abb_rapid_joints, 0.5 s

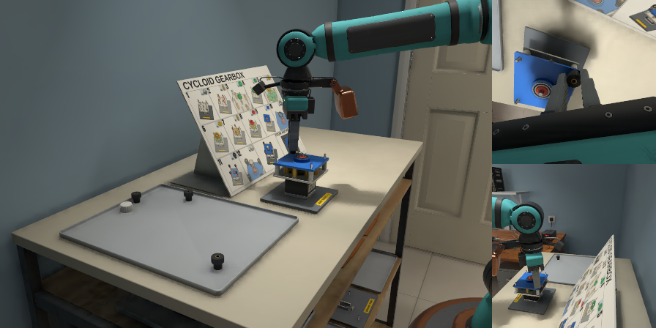R joints -29 -4 103 0 80 168, 551 271 116, 1 0 -100, 66 -75 0, 20. Base. Camera -6 1088 399, 62 -72 -32, -76 -65 0
MoveAbsJ [-29.0,-3.7,103.0,0.0,80.0,167.9], vmax, fine, tool0;
g_MoveTo 19.7;
Set_base [0.0,0.0,0.0];

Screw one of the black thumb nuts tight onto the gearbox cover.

MoveAbsJ [-28.9,-3.6,102.9,0.3,80.4,120.6], vmax, fine, tool0;
g_MoveTo 34.7;
Set_base [-0.1,0.0,0.0];
